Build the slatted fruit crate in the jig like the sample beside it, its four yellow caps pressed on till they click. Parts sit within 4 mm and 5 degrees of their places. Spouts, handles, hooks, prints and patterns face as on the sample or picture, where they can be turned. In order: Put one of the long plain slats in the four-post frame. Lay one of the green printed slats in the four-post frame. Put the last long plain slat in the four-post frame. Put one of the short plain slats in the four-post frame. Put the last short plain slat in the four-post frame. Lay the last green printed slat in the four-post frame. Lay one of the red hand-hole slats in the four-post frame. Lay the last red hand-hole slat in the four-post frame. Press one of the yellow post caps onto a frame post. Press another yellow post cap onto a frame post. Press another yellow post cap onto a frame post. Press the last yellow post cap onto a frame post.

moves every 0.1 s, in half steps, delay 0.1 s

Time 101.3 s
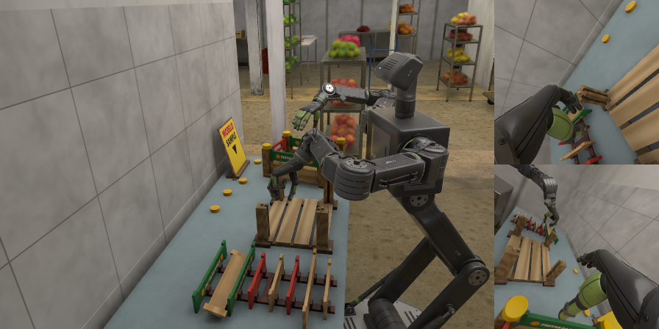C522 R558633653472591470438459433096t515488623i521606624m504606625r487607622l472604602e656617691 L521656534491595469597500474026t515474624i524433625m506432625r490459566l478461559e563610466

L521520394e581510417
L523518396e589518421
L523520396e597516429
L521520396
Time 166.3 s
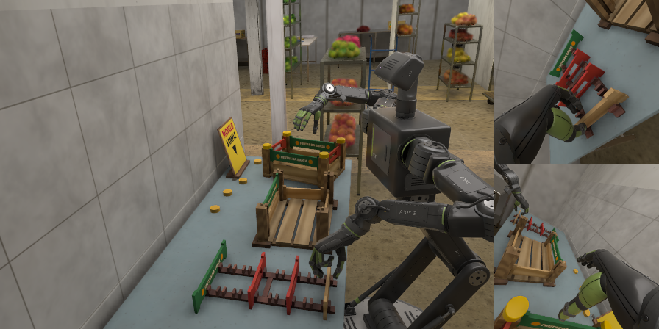C522 R558633652472591470438459433096t515488623i521606624m504606625r487607622l472604602e656617691 L546683469491594468596500474026t515474624i524433625m506432626r490460566l479461560e632620432

L496544500
L496542500t500495500m500506500
L498528500t500496500i500504501m500506500
L500514500t500496500i500504501m500506500
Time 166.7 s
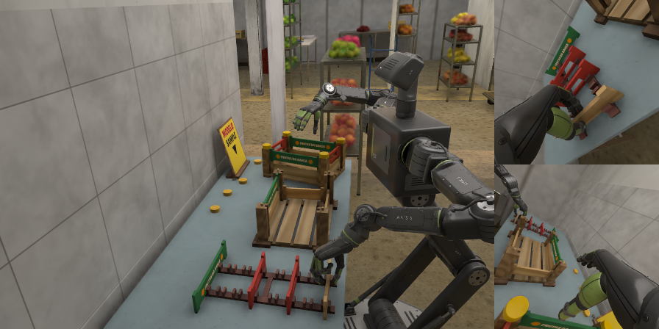C522 R558633652472591470438459433096t515488623i521606624m504606625r487607622l472604602e656617691 L545690469492594468596500474017t515469624i524436625m506438626r490460566l479461560e629620432

Lt500496500i500505500m500506500
Lt500495500i500507500m500506500
Lt500497500i500507500m500501500
Lt499500500i500507500
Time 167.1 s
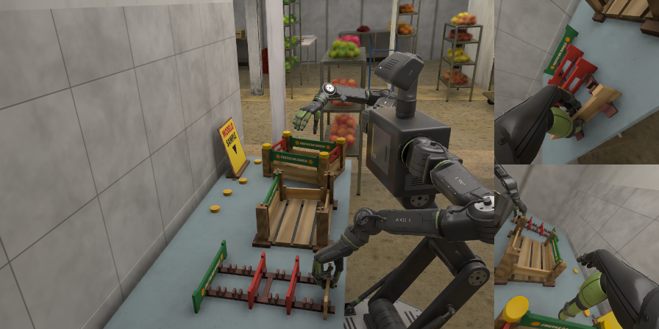C522 R558633652472591470438459433096t515488623i521606624m504606625r487607622l472604602e656617691 L545692469491594468596500474008t515466625i524442626m507444626r490460566l479461560e629620432

Lt500495499i499503499m499504498
L498496500t501489497i498504498m499508497r500500498l500499498
L500474500t502482494i498506497m499509496r500500497l501500497
L500446500t502481493i498508496m500509496l501500497
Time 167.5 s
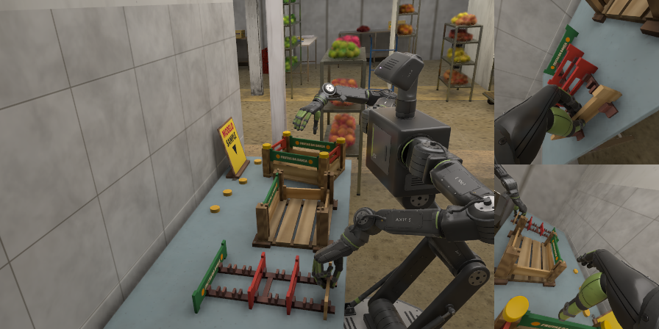C522 R558633652472591470438459433096t515488623i521606624m504606625r487607622l472604602e656617691 L545692469491594468596500474005t515465625i524445626m506445626r490460566l479461560e629620432

L500418500r500500497l501499497
L500398500500504498500i498509497m499509496r500500497l501500497
L502390500500516498500t501483494i498509497l500500498
L502394500500528500500m499510495r500500497l500500498e522508504
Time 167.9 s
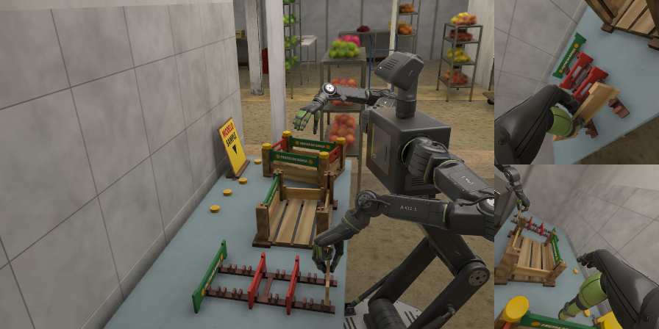C522 R558633652472591470438459433096t515488623i521606624m504606625r487607622l472604602e656617691 L545675469491594468596500473004t516464625i524445626m507445626r490460562l479460556e633620432

L498404506500534500500e510508502
L496416516500536500500r500499497l500499498
L492434528500538500500
L489452538500538498500
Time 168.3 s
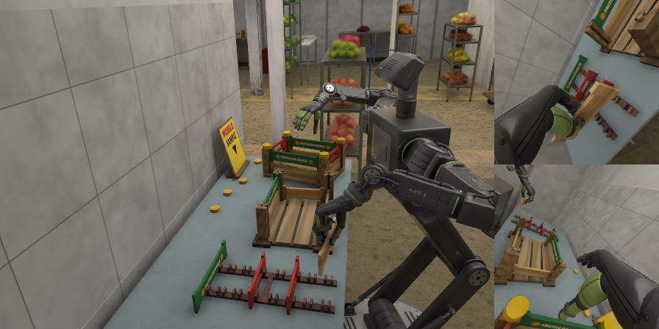C522 R558633652472591470438459433096t515488623i521606624m504606625r487607622l472604602e656617691 L545652471483594472585500448004t516464625i524445626m507446626r491459558l479460553e634620432

L485466548500538498500r499499498l500499498
L483480556500538500500
L483492560500536500500
L481496564502536500500r500498499
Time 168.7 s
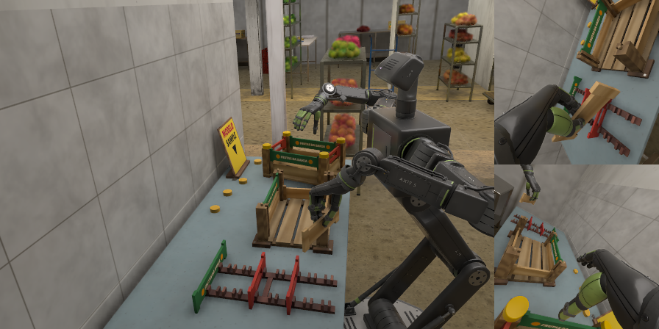C522 R558633652472591470438459433096t515488623i521606624m504606625r487607622l472604602e656617691 L542646481477595477569499428004t516464625i524445626m507446626r490459556l478459551e628616432

L481500566502538500500
L481502568500538500500
L481502568500536500500e442472511
L481500566502536500500e442472515
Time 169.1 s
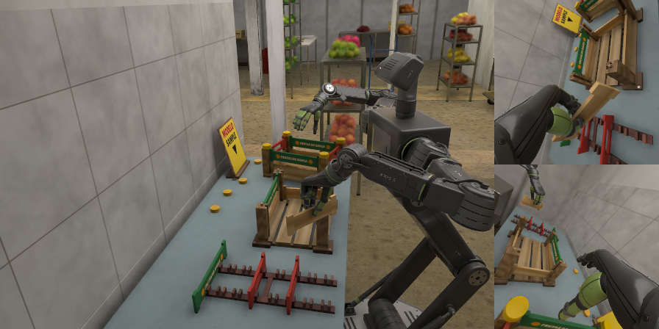C522 R558633652472591470438459433096t515488623i521606624m504606625r487607622l472604602e656617691 L537646496471595485546499411004t516464625i524445626m507446626r490457556l478459551e616611433

L481500566502538500500e438476519
L481502566500538500500
L481500566500536500500
L481500566500536500500
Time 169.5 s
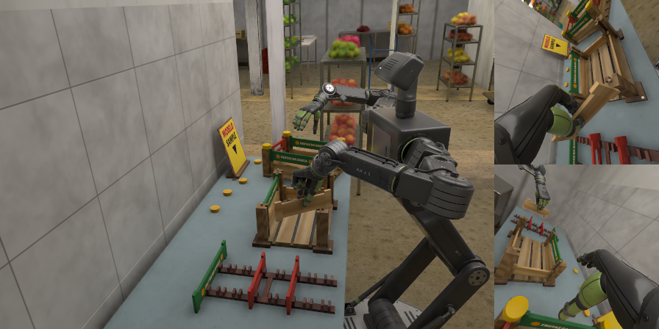C522 R558633653472591470438459433096t515488623i521606624m504606625r487607622l472604602e656617691 L533646512469595494518500402004t516464625i524445626m507446626r490457556l478459551e602606437

L481500564502538500500
L483502560502536500500
L485500552500530502500e448492533
L487498544500526502500e456492531
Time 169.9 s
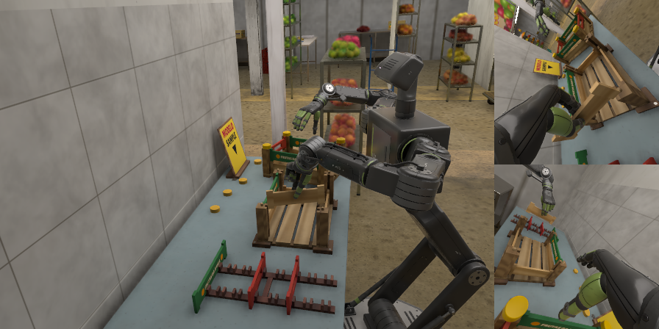C522 R558633653472591470438459433096t515488623i521606624m504606625r487607622l472604602e656617691 L529647526469595503490500400004t516464625i524445626m507446626r490457556l478459551e587604444

L492498532500518500500e468498524
L496500520502512500500e480500516
L498500508e490500508
L500500502500502500500
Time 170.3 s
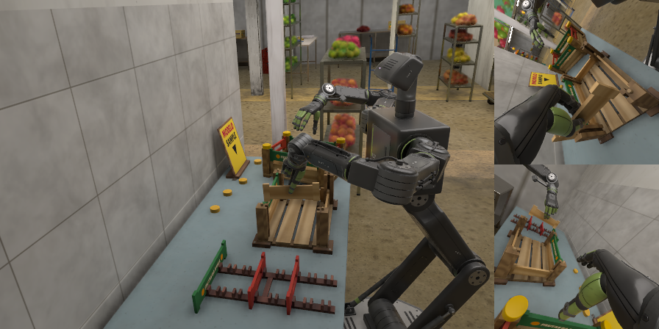C522 R557634653472591470438459433096t515488623i521606624m504606625r487607622l472604602e656617691 L526647535469595508475500403004t516464625i524445626m507446626r490457556l478459551e579603450

hold
hold
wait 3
L502496496t500483494i499508497
hold
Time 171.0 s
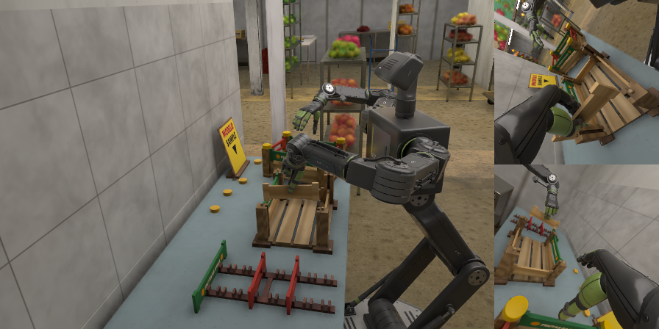C522 R558633653472591470438459433096t515488623i521606624m504606625r487607622l472604602e656617691 L526647535469595508474500403004t516464625i524445626m507446626r490457556l478459551e579603450

L502498498
hold
hold
L504508498504508512500
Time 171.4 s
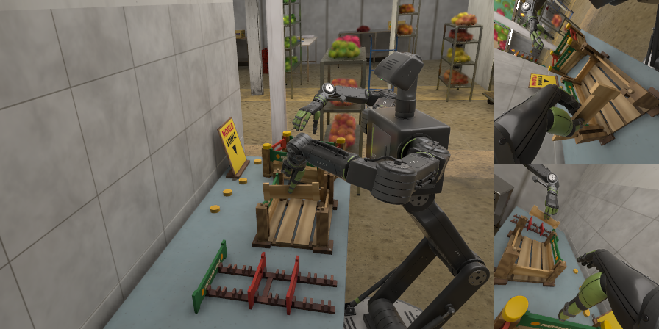C522 R558633653472591470438459433096t515488623i521606624m504606625r487607622l472604602e656617691 L526647535469595508474500403004t516464625i525445626m507446626r490457556l478459551e579603450

L508516498508514520500
L508520496506510518500
L506520496504504512500
L504518498
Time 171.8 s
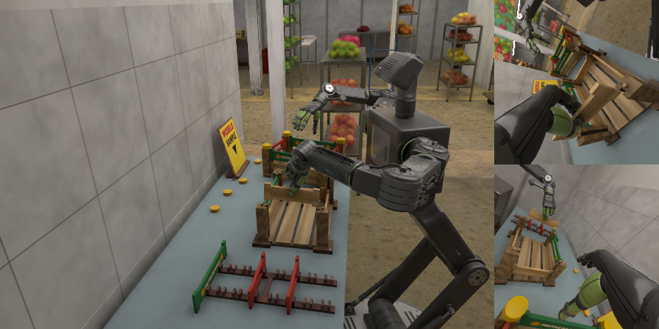C522 R558633653472591470438459433096t515488623i521606624m504606625r487607622l472604602e656617691 L527650535459590514468500405004t516464625i525445626m507446626r490457556l478459551e581607447

L500514498
L500510502500498500500
L502508504500496500500
L504510500
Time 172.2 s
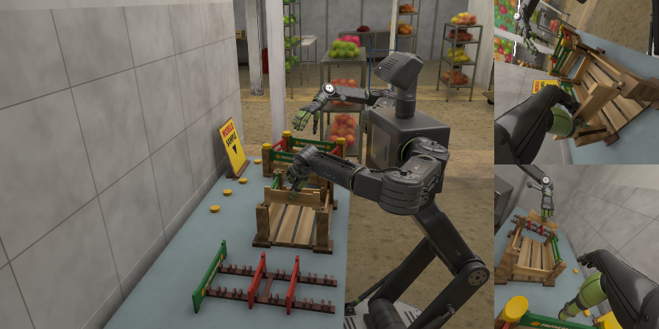C522 R558633653472591470438459433096t515488623i521606624m504606625r487607622l472604602e656617691 L527653535458590514468500405004t515464625i525445626m507446626r490457556l478459551e582609446

L502512494
L502512494500500498500
L504508496500500496500
L502504500498502494500
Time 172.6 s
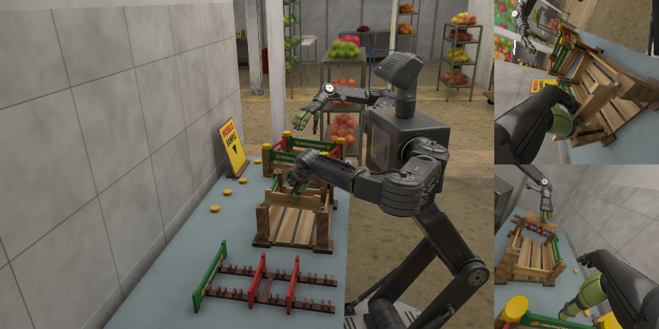C522 R558633653472591470438459433096t515488623i521606624m504606625r487607622l472604602e656617691 L528656535459590514469501405004t516464625i525445626m507446626r490457556l478459551e582610446

L500504502498504494500
L500504502498502494500
L498504498498498494500
L496504498498498494500
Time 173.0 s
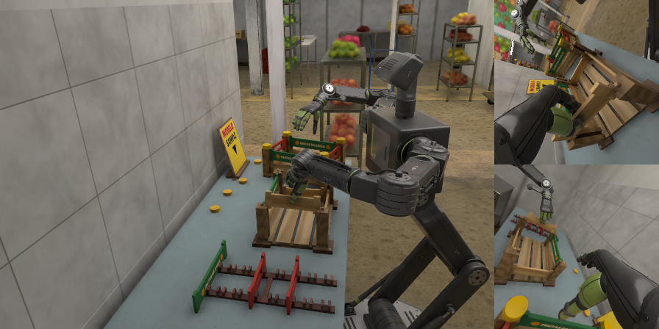C522 R557633653472591470438459433096t515488623i521606624m504606625r487607622l472604602e656617691 L528658536463592513468501405004t516464625i525445626m507446626r490457556l478459551e580610447

L496506498500500494500m498511494
L498504498500500496500
hold
hold
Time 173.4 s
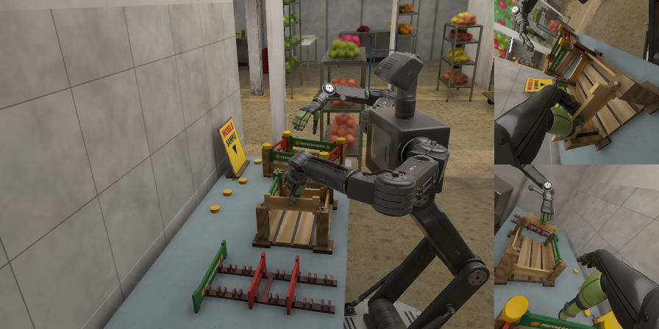C522 R558633653472591470438459433096t515488623i521606624m504606625r487607622l472604602e656617691 L527659535467593512469501405004t515464625i525445626m506446626r490457556l478459551e579610449

L500510498
L500524498502500500500
L500538498e502512496
L500550498e500516498
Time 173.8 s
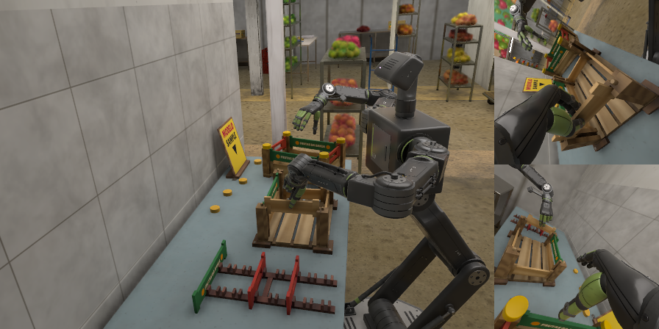C522 R558633653472591470438459433096t515488623i521606624m504606625r487607622l472604602e656617691 L527663535467593513469502405004t515464625i525445626m505446626r490457556l478459551e579612449

L500564498e496522502
L500574498
L498570498
L498562498
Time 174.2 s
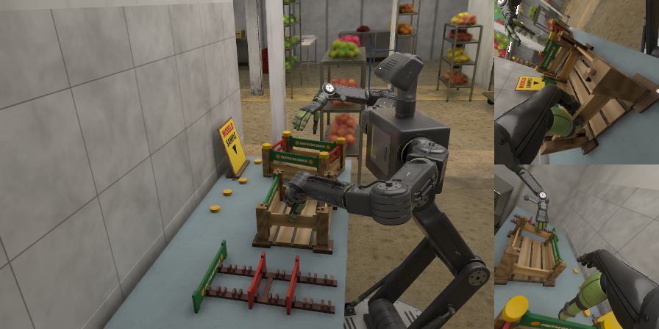C522 R558633653472591470438459433096t515488623i521606624m504606625r487607622l472604602e656617691 L527679535467593513468502405004t515464625i525445626m505446626r490457556l478459551e578619449

L498546498
L498532500
L498516498
L498504498
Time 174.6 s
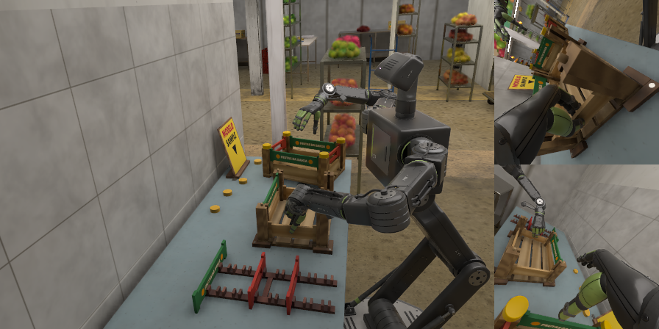C522 R558633653472591470438459433096t515488623i521606624m504606625r487607622l472604602e656617691 L527687535467593513468502405004t515464625i525445626m505446626r490457556l478459551e577622450

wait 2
Lt500487496i498506498m500508496
L498496498t500496499i499502499m500503499
Lt500501500i500499500m500499500
L498490498t500503500i500497500m499497500
L500470498t500505500i500495500m499495500
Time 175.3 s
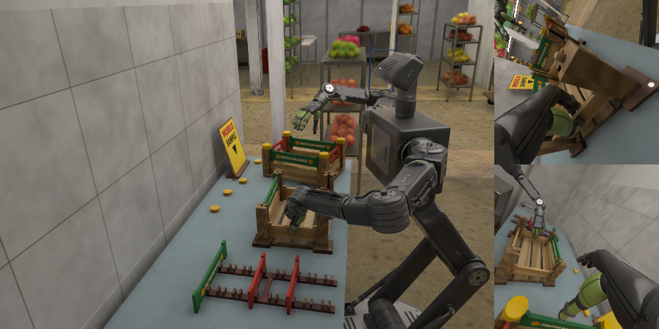C522 R558633653472591470438459433096t515488623i521606624m504606625r487607622l472604602e656617691 L527687535467593513468502405007t516465625i525443626m506444626r490457556l478459551e577623450

L502446500t499512499i500487499m500487499r500502504l500500503e504470494
L504422500t500508499i500490499m501489499l500501503e508460492
L502404498t500504500i499494500m501493500r500502507l501502506e510456492
L500396496500498500500m501499500r500500504l500501504e510456494
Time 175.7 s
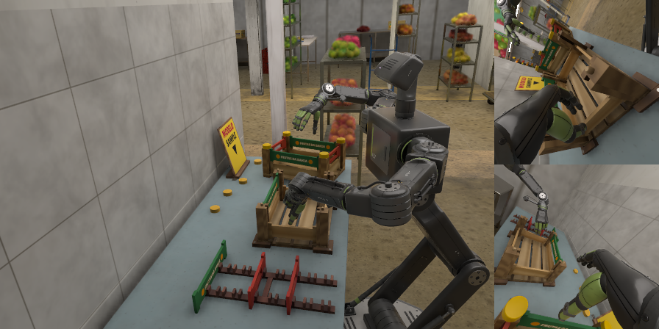C522 R557633653472591470438459433096t515488623i521606624m504606625r487607622l472604602e656617691 L527674535466593513469502405027t515475624i524432625m506433625r490459559l478459553e578617449

L494398494500494500500r500500502l500500503e508458498
L476418484500482498500r500500502l500500502
L456444473500470498500
L448470467500464498500r500500502
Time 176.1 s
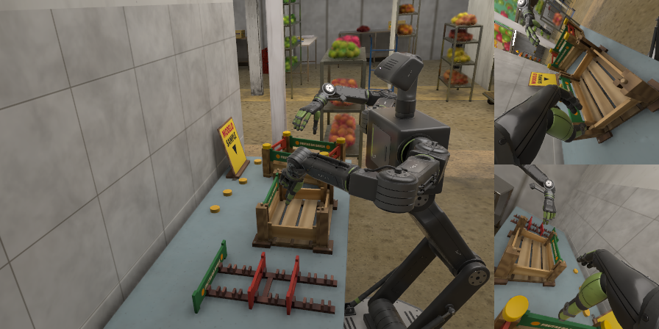C522 R558633653472591470438459433096t515488623i521606624m504606625r487607622l472604602e656617691 L523654533466593509478502402027t515474625i523432626m506433626r490459563l478460558e580608448

L446490465500464500500r500500502l500500501
L446498465500464500500
L446498465500462500500r500501501e500482504
L446498467500462500500l501500501
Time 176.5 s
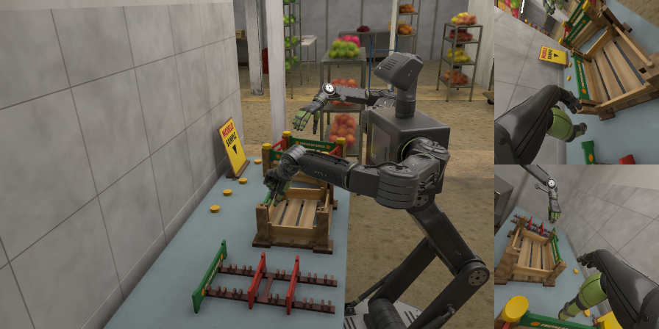C522 R557633653472591470438459433096t515488623i521606624m504606625r487607622l472604602e656617691 L509652524465594498510502401027t515474625i523432626m506433626r490459566l478460559e580604449

L448498467500464500500
L448498467500464500500
L446498465500464500500
L446498465500464500500
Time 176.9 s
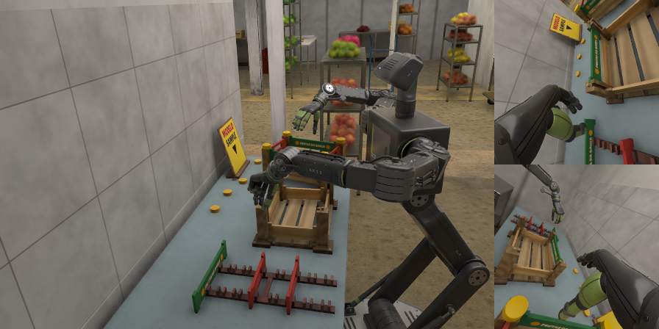C522 R558633653472591470438459433096t515488623i521606624m504606625r487607622l472604602e656617691 L499652517467594490534502406027t515474625i523432626m506433626r490460566l479461560e579603450

L446498465500464500500
L446498465500464500500e484482520
L448500467500464500500
L448498467500464500500
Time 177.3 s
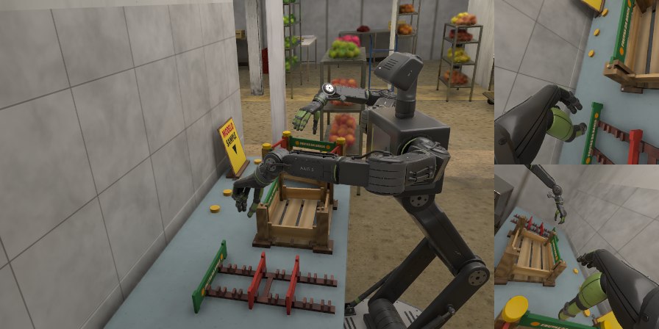C522 R557633653472591470438459433096t515488623i521606624m504606625r487607622l472604602e656617691 L487652510472594481559501419027t515474625i523432626m506433626r490460566l479461560e575600454

L448500465500464500500
L448504465498464500500
L446508467498462500500
L446516467500462498500e467498542
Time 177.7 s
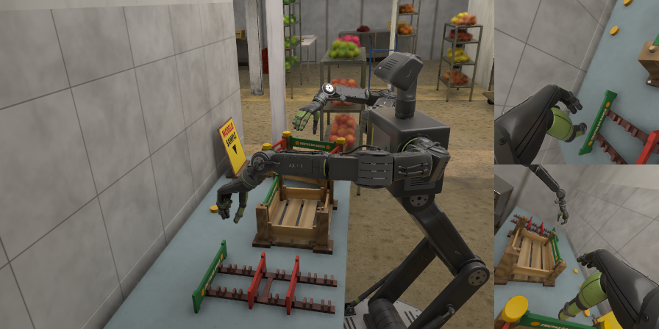C522 R557633653472591470438459433096t515488623i521606624m504606625r487607622l472604602e656617691 L475653502479594474579501438027t515474625i523432626m506433626r490460566l479461560e570598460

L446526467500464498500
L448544467500466500500
L452564467500466500500
L462578473500474500500
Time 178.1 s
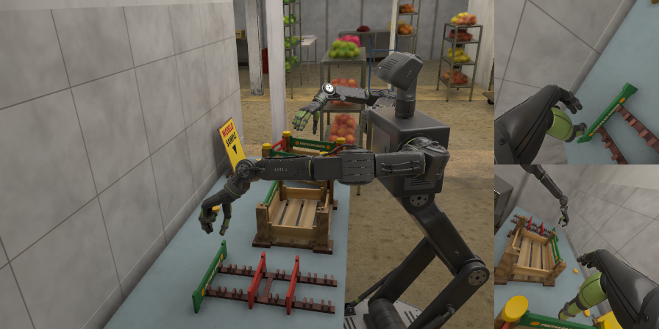C522 R557634653472591470438459433096t515488623i521606624m504606625r487607622l472604602e656617691 L463661495488594469593499462027t515474625i523432626m506433626r490460566l479461560e562601470

L474584484498484500500
L488578490498492502500e482540524
L498564496500496502500e490530514
L502542496e494522508
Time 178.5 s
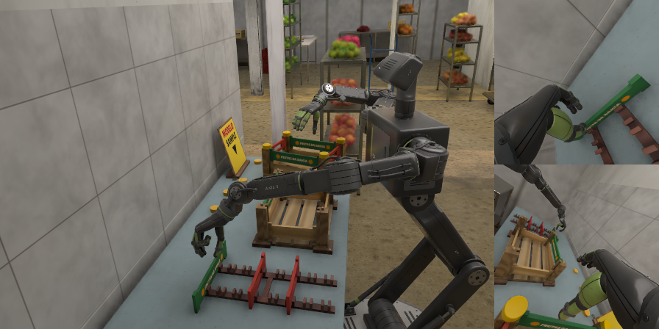C522 R557634653472591470438459433096t515488623i521606624m504606625r487607622l472604602e656617691 L458678492492594468596499473027t515474625i523432626m506433626r490460566l479461560e556611477

L502524498
L502512498
L502504500
hold
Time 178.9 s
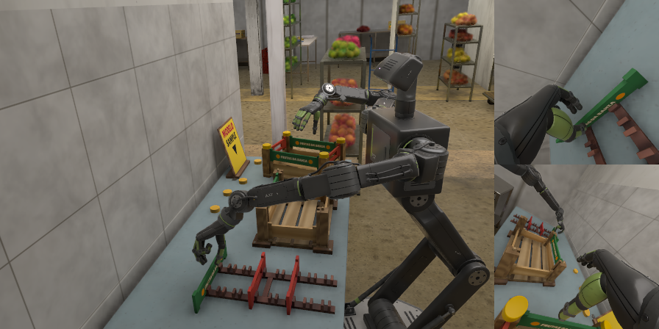C522 R557633653472591470438459433096t515488623i521606624m504606625r487607622l472604602e656617691 L458684491492594468596499474027t515474625i523432626m506433626r490460566l479461560e555614479

hold
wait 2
L502520498t500494500i500506500m500506500
L502540498
L502540498t500494500i500506500m500506500
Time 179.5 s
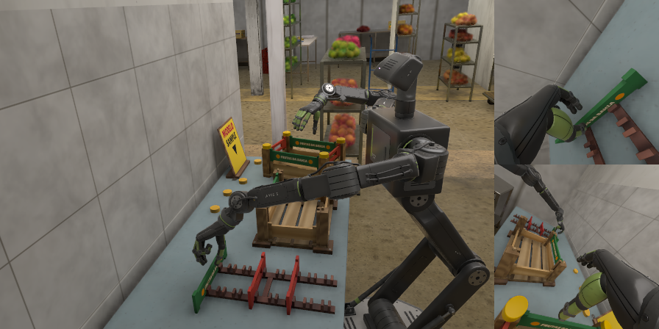C522 R558634653472591470438459433096t515488623i521606624m504606625r487607622l472604602e656617691 L459687492492594468596499473022t515471625i524435626m506435626r490460566l479461560e555617479

L502524496t500495500i500507500m500506500
L502512498t500495500i500506500m500506500
Lt499495500i500507500m500506500
Lt499494500i500507500m500506500
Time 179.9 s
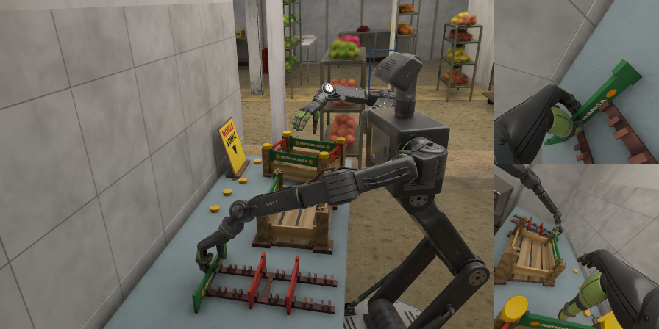C522 R557634653472591470438459433096t515488623i521606624m504606625r487607622l472604602e656617691 L458692492492594468596499473009t516466625i524442626m506442626r490460566l479461560e554619480

Lt500496499i500503499m500502499
Lt501490496i499505497m500504497r500500499l500500499
Lt502484494i498507496m499506496r500500497l500500497
L504494498t502482493i498508495m499507496
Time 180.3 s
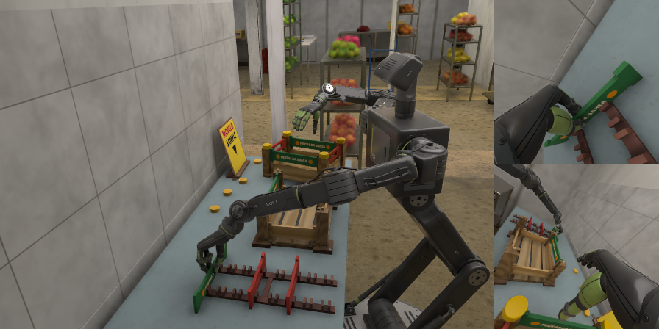C522 R557634653472591470438459433096t515488623i521606624m504606625r487607622l472604602e656617691 L458692492492594468596499473006t515465625i524445627m507444626r490460566l479461559e554619480

L504472498i498510496m499508496r500500497
L502444498t502483494r500500497l501499498
L502418498l501499498e504454492
L504402498r500500497l501499498e508442492
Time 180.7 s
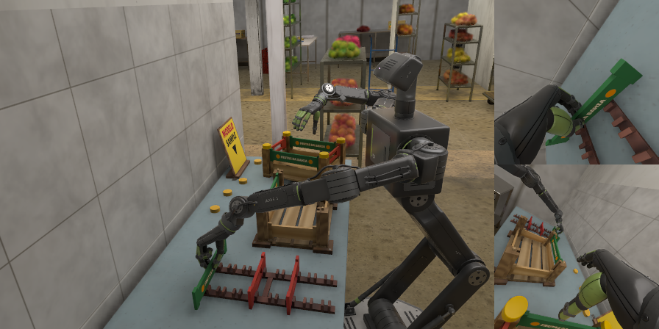C522 R557634653472591470438459433096t515488623i521606624m504606625r487607622l472604602e656617691 L458686492492594468596499473004t515463624i524444626m506444625r490460562l479460556e555616479

L504392500r500500497l500500498
L504392500
L512396504r500499498l500500498
L524400512
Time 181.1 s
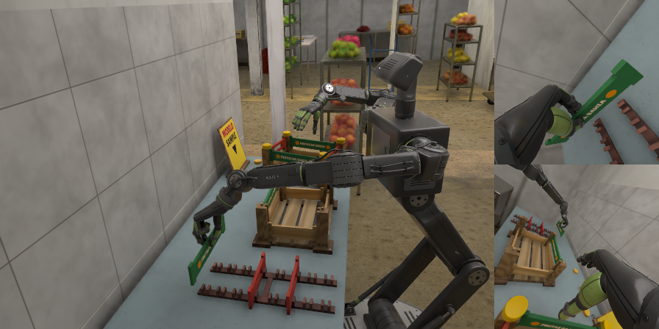C522 R557634653472591470438459433096t515488623i521606624m504606625r487607622l472604602e656617691 L459664492492594468596500474004t515463624i525445626m506444625r490460559l479460554e557604477

L546416529e526440484
L567438545r499499499l500499499
L581466553
L585488557
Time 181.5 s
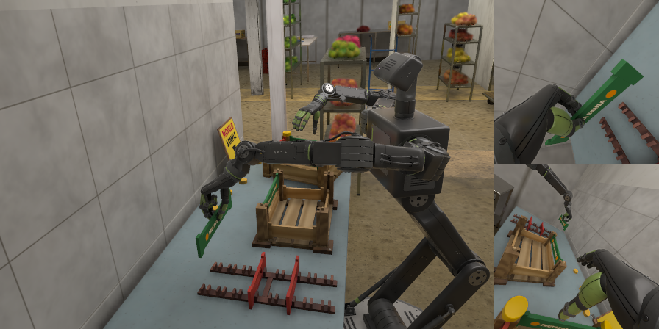C522 R557634653472591470438459433096t515488623i521606624m504606625r487607622l472604602e656617691 L467646498491594468596500474004t515463624i525445626m506444625r490459557l479459552e563592473

L587500559t503483494i497510496r500499499l500499499e526466484
L587502559e522468492
L587500561e518472496
L587502561e514476502
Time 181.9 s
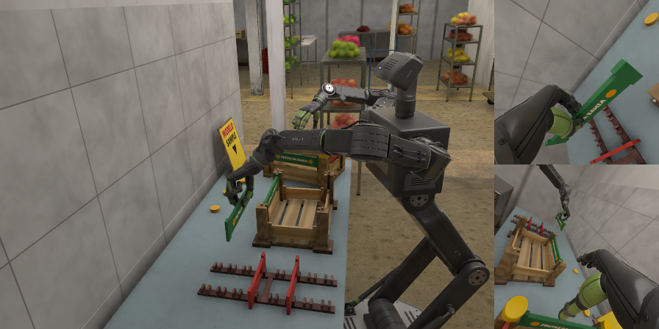C522 R557633653472591470438459433096t515488623i521606624m504606625r487607622l472604602e656617691 L486645512491594468596500474004t515463624i524445626m506444625r490458556l478458551e570584469

L587500559e512474508
L587500559e508474514
L587498559e504474520
L587500559e500474526
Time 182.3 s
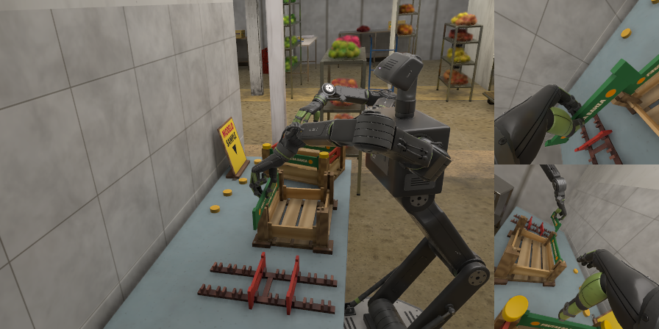C522 R558634653472591470438459433096t515488623i521606624m504606625r487607622l472604602e656617691 L505645526491594468596501474004t515463624i524445626m506445625r490458556l478458551e572578470

L587502559e498474534
L585502559e495472540
L585500559e495472548
L587500557e495472556
